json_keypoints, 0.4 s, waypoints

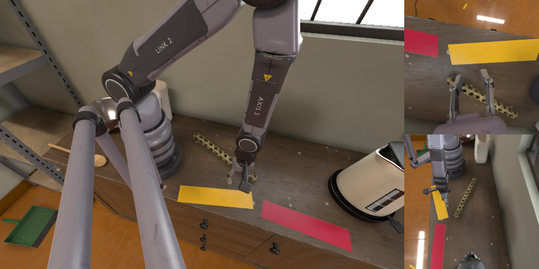R 217 -235 82, 0 0 -100, -96 30 0, 37. Camera 12 -427 566, 27 62 -73, 92 -40 0
{"arm": {"points": [216.5, -235.5, 202.4, 243.7, -243.8, 82.5, 189.5, -227.0, 82.4]}}

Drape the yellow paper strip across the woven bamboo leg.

{"arm": {"points": [209.0, -267.1, 151.0, 234.3, -280.3, 31.2, 185.6, -254.2, 30.8]}}
